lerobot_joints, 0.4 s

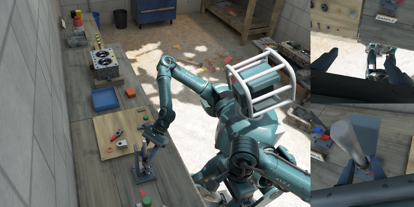R joints 121 39 -114 123 -113 47 65, 483 -52 929, 59 38 -71, 54 -84 0, 36. L joints 170 52 -132 93 134 -115 33, 329 332 1155, 0 0 -100, 0 -100 0, 110. Torso joints 251. Base. Camera 642 637 1844, -22 -73 -65, -96 29 0
{"right_j1.pos": 121.3, "right_j2.pos": 38.7, "right_j3.pos": -114.3, "right_j4.pos": 122.6, "right_j5.pos": -112.7, "right_j6.pos": 47.3, "right_j7.pos": 65.2, "right_grip.pos": 33, "left_j1.pos": 169.8, "left_j2.pos": 52.2, "left_j3.pos": -132.0, "left_j4.pos": 92.8, "left_j5.pos": 133.8, "left_j6.pos": -115.4, "left_j7.pos": 33.2, "left_grip.pos": 100, "t1.pos": 250.6, "forward.pos": 0.0, "left.pos": 0.0, "turn_left.pos": 0.0}

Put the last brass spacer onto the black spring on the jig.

{"right_j1.pos": 125.0, "right_j2.pos": 43.2, "right_j3.pos": -113.1, "right_j4.pos": 126.7, "right_j5.pos": -108.0, "right_j6.pos": 48.9, "right_j7.pos": 62.0, "right_grip.pos": 33, "left_j1.pos": 169.8, "left_j2.pos": 52.2, "left_j3.pos": -131.9, "left_j4.pos": 92.8, "left_j5.pos": 133.8, "left_j6.pos": -115.4, "left_j7.pos": 33.2, "left_grip.pos": 100, "t1.pos": 250.7, "forward.pos": -0.1, "left.pos": -0.1, "turn_left.pos": 0.0}
